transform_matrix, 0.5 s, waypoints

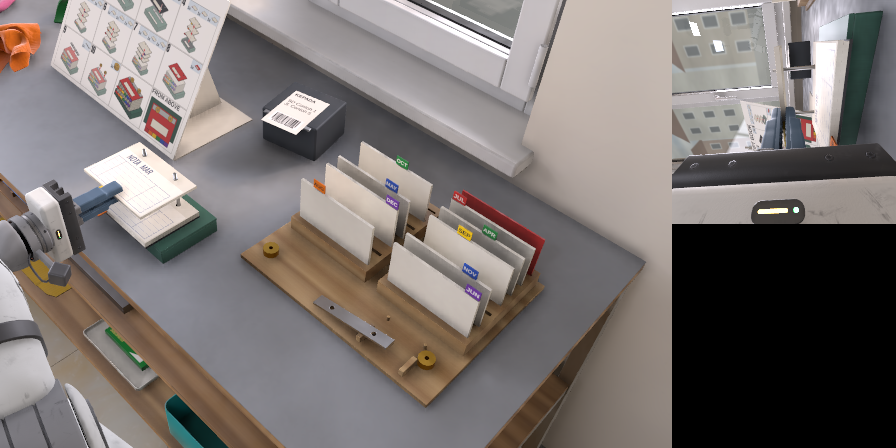R 460 378 95, 99 -17 0, 0 0 -100, 4. Camera -30 -309 826, 62 36 -70, 56 -83 6
matrix: -0.165 -0.004 0.986 0.460 -0.986 -0.001 -0.165 0.378 0.002 -1.000 -0.004 0.095; gripper: 0.004

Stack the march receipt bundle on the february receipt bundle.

matrix: -0.169 -0.103 0.980 0.461 -0.986 0.013 -0.169 0.379 0.004 -0.995 -0.104 0.076; gripper: 0.000
